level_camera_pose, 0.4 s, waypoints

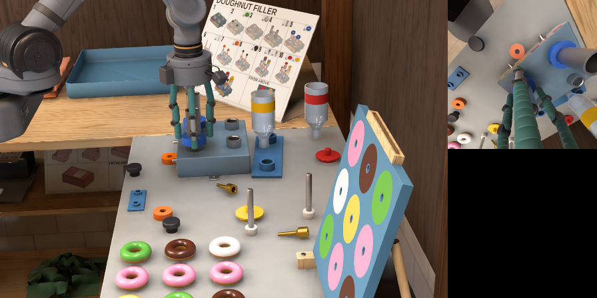R -100 682 1603, 0 100 0, -6 0 100, 70. Camera 764, -2 41 91, 100 4 0
R475671651500600500494500600070

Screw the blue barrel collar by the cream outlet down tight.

R475671651500600500485500599070
